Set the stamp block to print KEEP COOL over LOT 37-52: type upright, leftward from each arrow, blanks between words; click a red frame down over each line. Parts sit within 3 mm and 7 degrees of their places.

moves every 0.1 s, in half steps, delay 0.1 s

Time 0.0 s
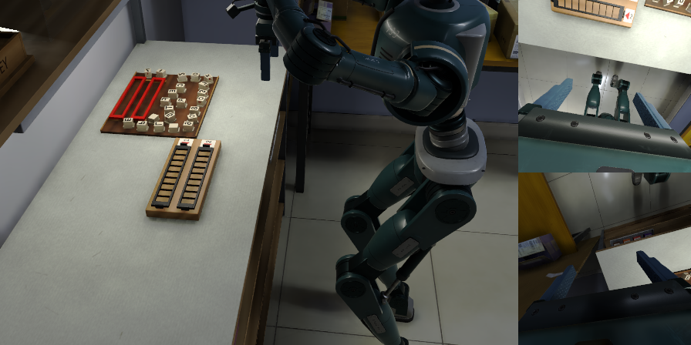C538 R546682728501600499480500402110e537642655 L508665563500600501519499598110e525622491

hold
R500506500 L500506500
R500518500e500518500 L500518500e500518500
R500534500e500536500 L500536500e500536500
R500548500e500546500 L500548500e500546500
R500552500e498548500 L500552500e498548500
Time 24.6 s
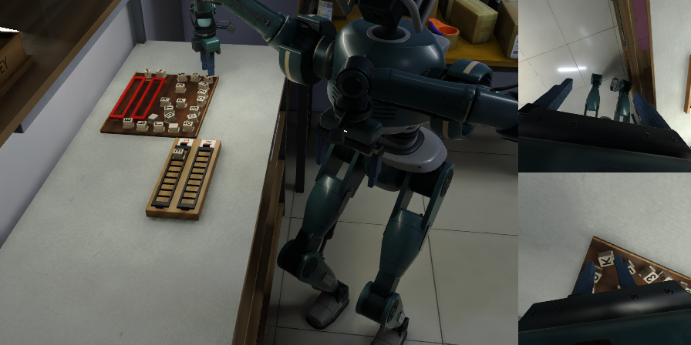C538 R460732680500600500549500413036e467632620 L544682483499600500422499563110e616639464

R498506498
R497514493500498500500
R497524495
R498528498
R500522500
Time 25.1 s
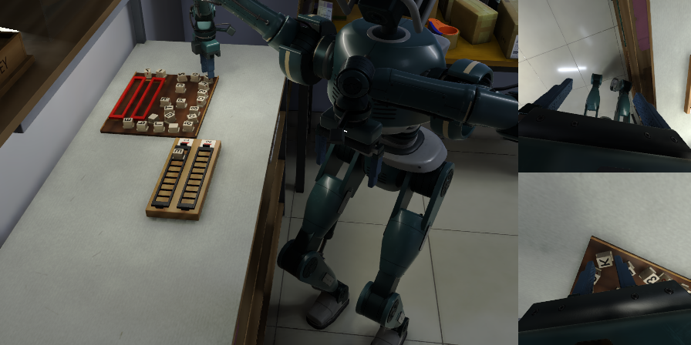C538 R460735679500600500549500413036e466633621 L544682483499600500422499563110e616639464

R500512500500500500476
hold
hold
hold
R500498500
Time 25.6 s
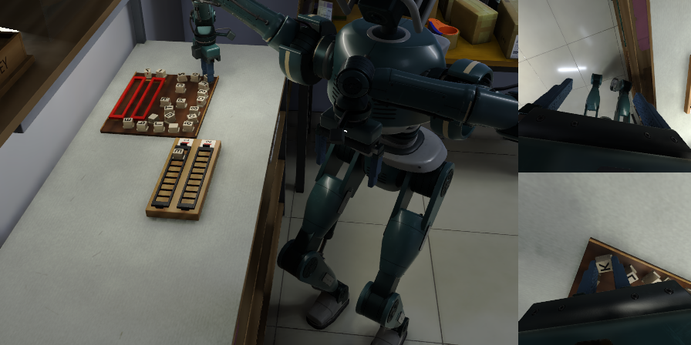C538 R460738679500600500549500413025e466634622 L544682483499600500422499563110e616639464

R500486500
R500472500
R500458498
R500446498500498502500
R500440488500486500500
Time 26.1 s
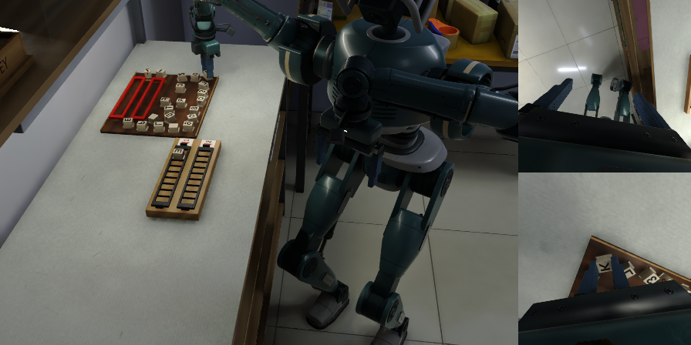C538 R460733679500600501549500413024e467632619 L544682483499600500422499563110e616639464

R498438475500472500500
R494450452500448500500e532452459
R491466434500426500500e540448458
R490482421500412500500e542452459
R490494417500406498500e543456463
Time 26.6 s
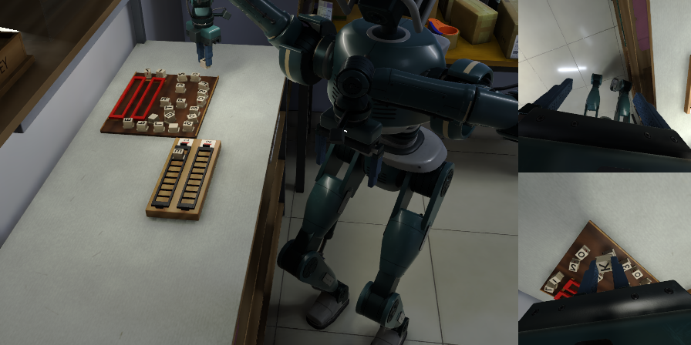C538 R459719669499600500577501437024e474621609 L544682483499600500422500563110e616639464

R491500415500404498500
R489500415500406500500
R489500415500406500500
R489500415500404500500
R489500415500404500500e533480471
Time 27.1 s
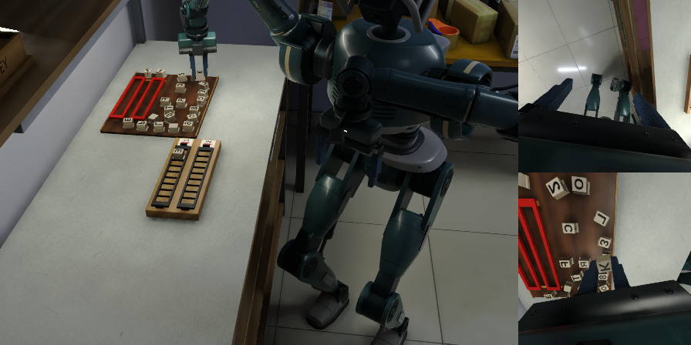C538 R456718647500600500598500519024e485611601 L544682483499600500422500563110e616639464

R491500415500406500500e533482475
R491500415500406500500e533482485
R489498415498404502500e530484489
R489498415498404500500e522490479
R491500413500406500500e518494477
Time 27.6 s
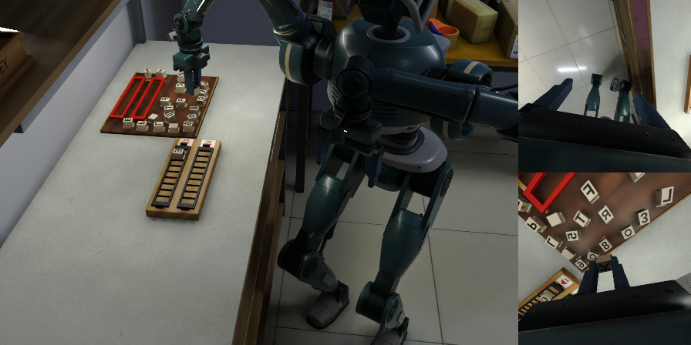C538 R453718624500600500547500588024e494606595 L544682483499600500422500563110e616639464

R491500413500406500500e517496473
R491500415500404500500e513500470
R489500415500404500500e511504463
R489500415500406502500e512506455
R489498415500406502500e513510451
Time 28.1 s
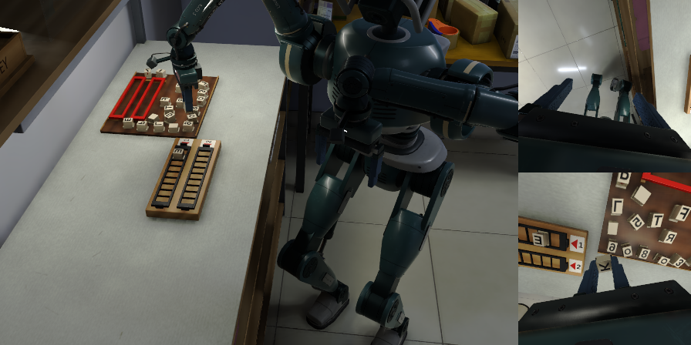C538 R451719601500600501461499592024e498606586 L544682483499600500422500563110e616639464

R491500415500404500500e512516443
R490506417500408500500e508520443
R491512425500416500500e503522450
R494522444498436500500e493518470
R496530465498458500500e481514491
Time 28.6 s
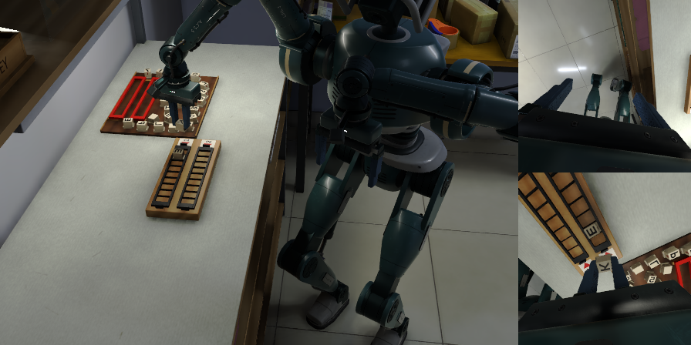C538 R449720579500600501405500532024e501610572 L544682483499600500422500563110e616639464

R497532483500480500500e477512502
R499528496500494500500e479510502
R500516500
hold
hold
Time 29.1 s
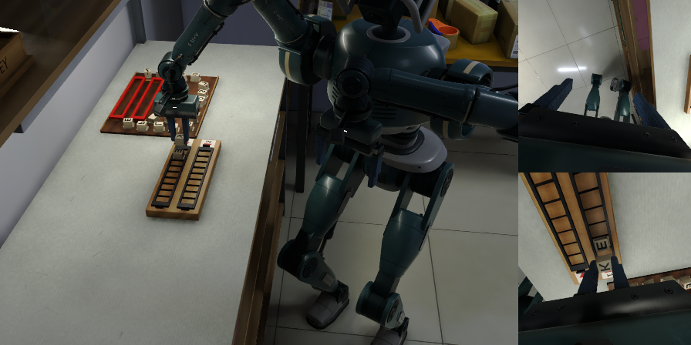C538 R448727575500600500401500513024e496613570 L544682483499600500422499563110e616639464

hold
R498516498
R497532495
R496532497
R498522500
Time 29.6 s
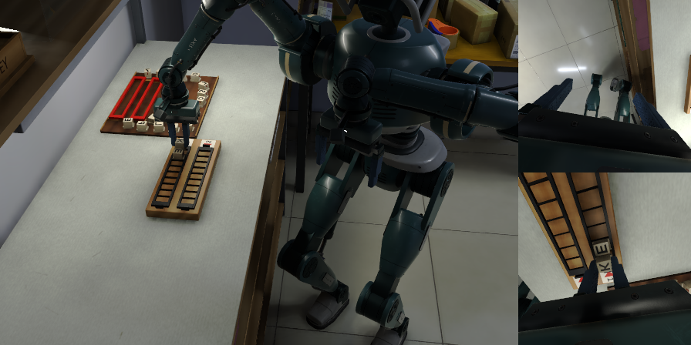C538 R448731574500600500401500514024e494615570 L544682483499600500422499563110e616639464

R500516500
R500514500
hold
hold
hold
R500504500500500500511
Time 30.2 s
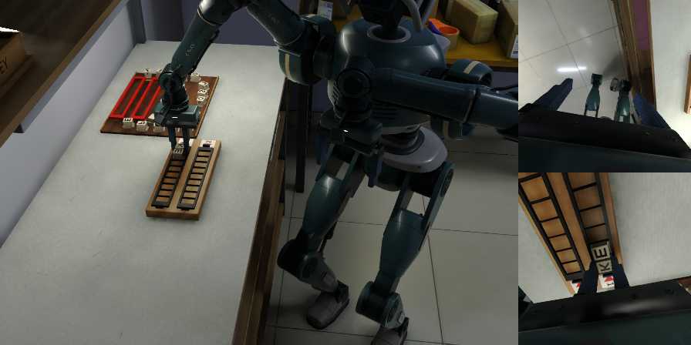C538 R448734574500600500401500513024e491617570 L544682483499600500422499563110e616639464

hold
hold
hold
R500492500
R500480500
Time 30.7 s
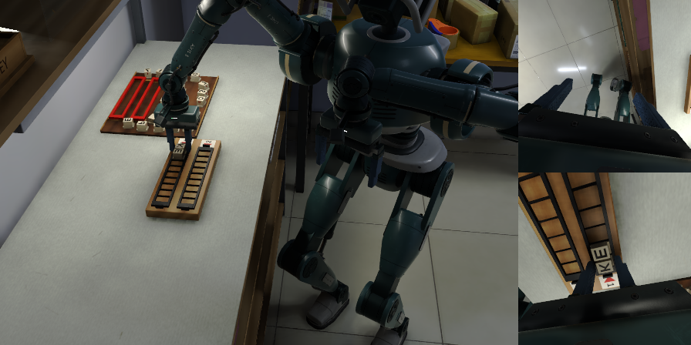C538 R448734574500600500401500513035e491617570 L544682483499600500422499563110e616639464

R500466500
R500454500
R498456502500508500500
R490466508500520500500
R480478519500540500500
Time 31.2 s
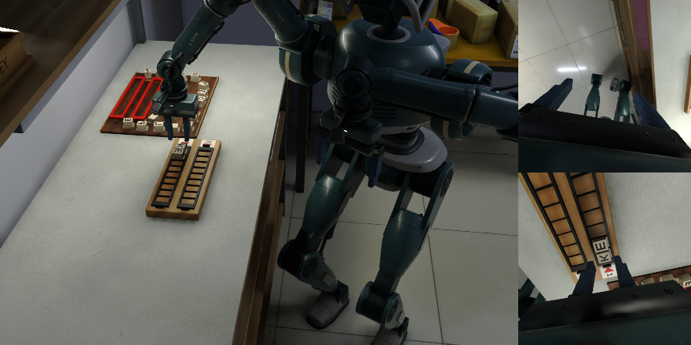C538 R447725574500600500402500518035e497613570 L544682483499600500422499563110e616639464

R466486531500564500500
R459494539500582500500
R454498543498592500500
R454500545498594500500
R451500546500596500500
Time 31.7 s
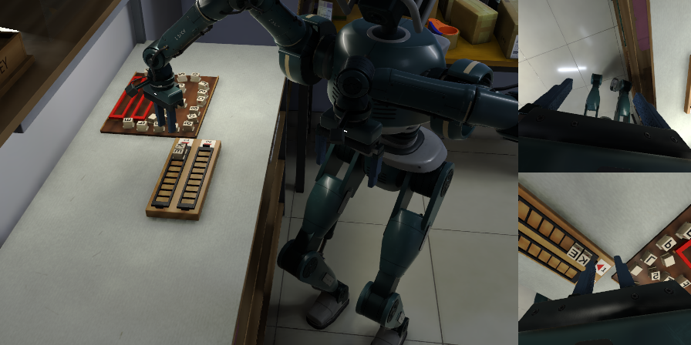C538 R438722583500600500434500575035e493618566 L544682483499600500422499563110e616639464

R452500544500596500500
R452500544500596500500
R454500545500594500500
R454500545500594500500
R454500545498596500500
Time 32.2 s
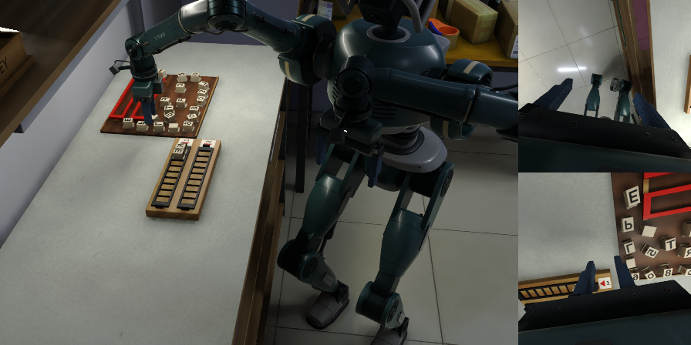C538 R425722595500600500516500599035e483629563 L544682483499600500422499563110e616639464

R452500544498596500500
R451500546500596500500
R454500545500596500500e461538524
R456506543500594500500
R456518541500590500500
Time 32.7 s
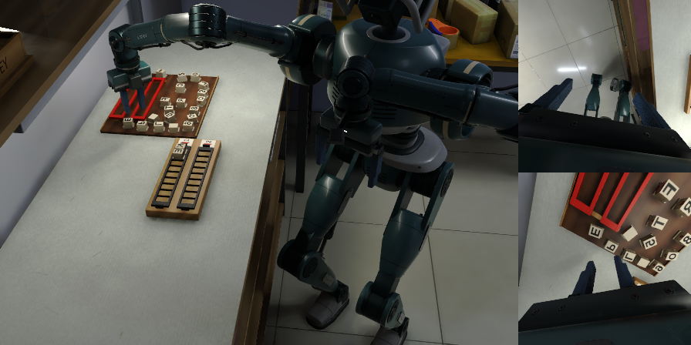C538 R412722607500600500587500550035e471640567 L544682483499600500422499563110e616639464

R461536536500576500500
R473554524500554502500
R485548514500530502500
R495524505
R500506500500502500500
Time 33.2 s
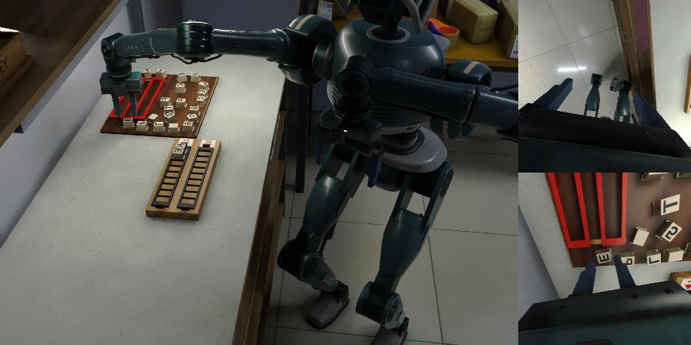C538 R404732614500600500600500501035e463652573 L544682483499600500422499563110e616639464

hold
hold
R499506504
R497514506
R497524504
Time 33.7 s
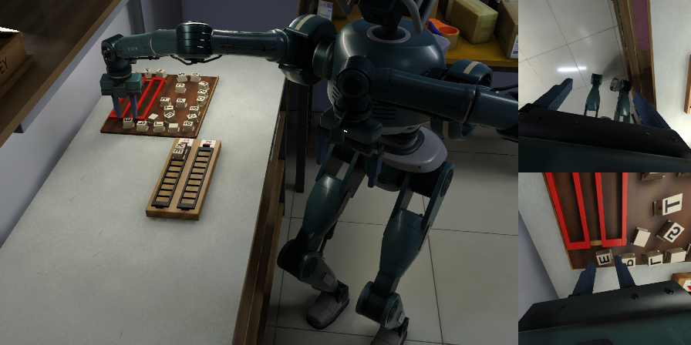C538 R405733615500600500600500501035e463653573 L544682483499600500422499563110e616639464

R500528502
R500522500
R500512500
hold
hold
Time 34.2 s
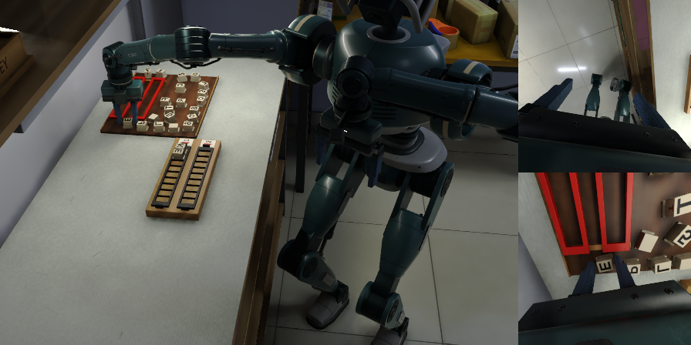C538 R404738615500600500600500501035e461656574 L544682483499600500422499563110e616639464

R500500500500500500477
hold
hold
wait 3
R500498500
R500486500
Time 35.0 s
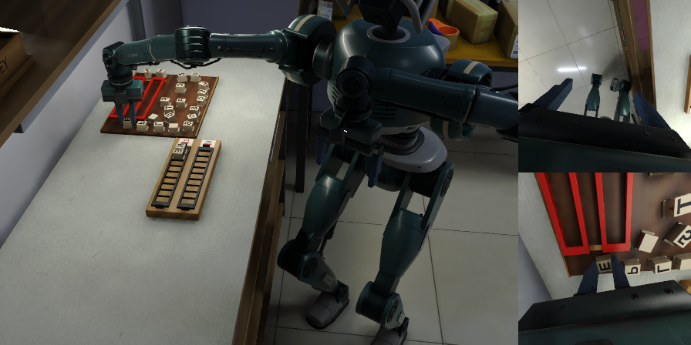C538 R404738615500600500600500501024e461656574 L544682483499600500422499563110e616639464

R500472500
R500456500
R502446500
R502428500
R500420500
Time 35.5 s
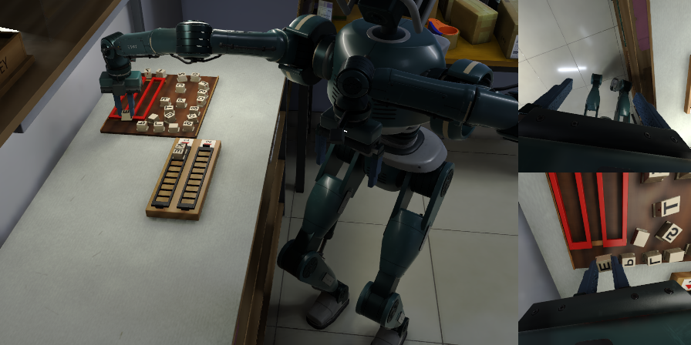C538 R404730615500600500600500501024e463652573 L544682483499600500422499563110e616639464

R500444500
hold
hold
hold
R500500500
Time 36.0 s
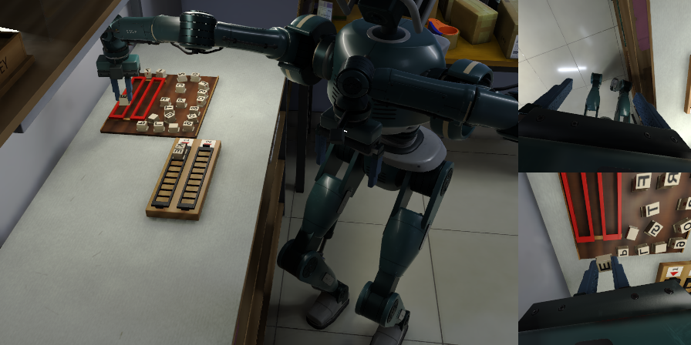C538 R404718615500600500600500501024e465647573 L544682483499600500422500563110e616639464

hold
B498500503
B494498514
B488496530
B482494545
B476492557
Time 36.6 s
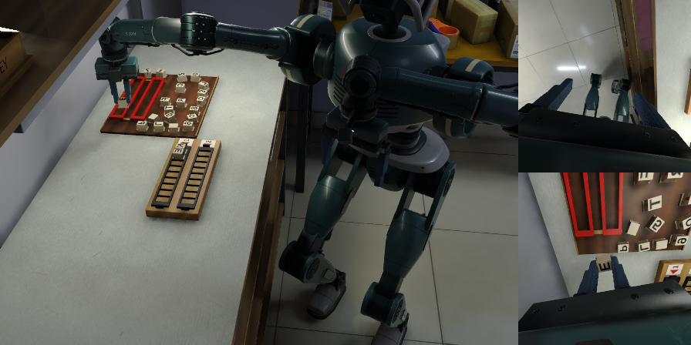C538 R404719610500600500600500505024e466647571 L549682484500600500419500559110e622639468

B472490565
B471489571
B470489573
B471489571
B473490565
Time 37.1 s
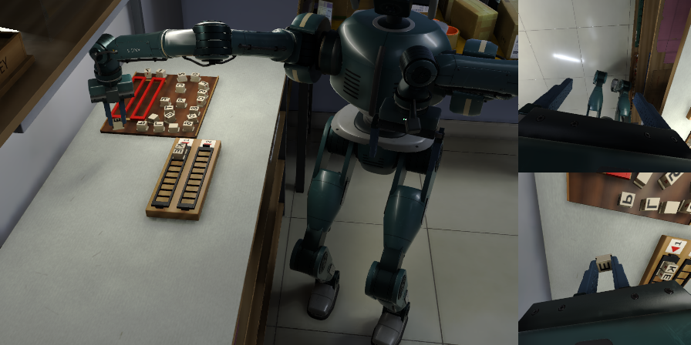C538 R406719581500600500596500529024e475647558 L577682493499600500408499538110e652639495

B478492556
B483494544
B488496529
B494498514
hold
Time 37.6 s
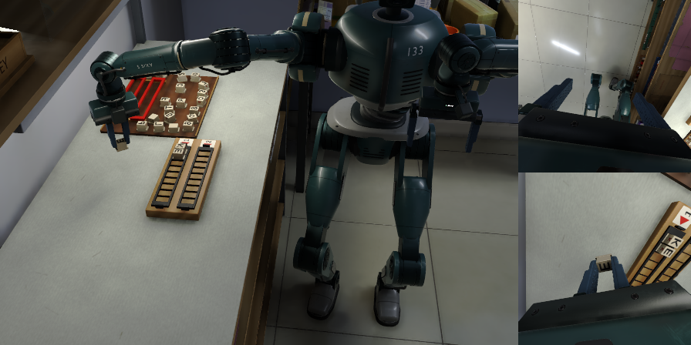C538 R412718559500600500589500546024e485647549 L597682505499600500402499520110e669639521

hold
hold
hold
R506500501500488500500
R514500500500472500500
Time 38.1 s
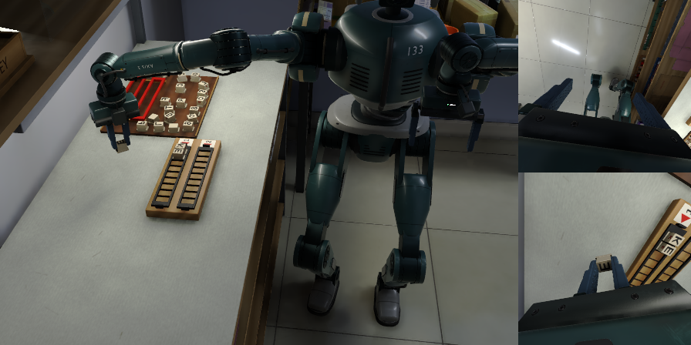C538 R412718558500600500588500547024e485647549 L597682505499600500402499520110e670639522

R524500502500448500500
R534500504500428500500
R540500505500416500500
R542498503502412500500
R544498506502410500500e529456509
